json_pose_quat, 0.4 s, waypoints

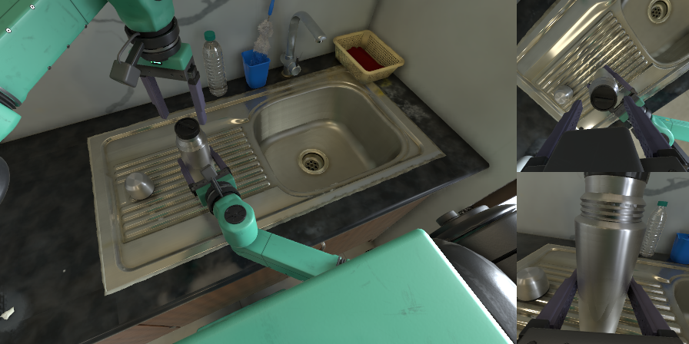R 510 -30 97, 96 13 -24, 14 -99 0, 64. L 497 -32 255, 0 0 -100, -57 -82 0, 66. Camera 117 -27 621, 48 -20 -85, -39 -92 0
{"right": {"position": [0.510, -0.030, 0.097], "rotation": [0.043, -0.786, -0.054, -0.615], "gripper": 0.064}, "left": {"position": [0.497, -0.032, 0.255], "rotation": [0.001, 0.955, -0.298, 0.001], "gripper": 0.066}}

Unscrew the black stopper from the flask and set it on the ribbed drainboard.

{"right": {"rotation": [0.043, -0.786, -0.054, -0.614], "gripper": 0.054}, "left": {"position": [0.496, -0.031, 0.229], "rotation": [0.001, 0.951, -0.309, -0.001]}}
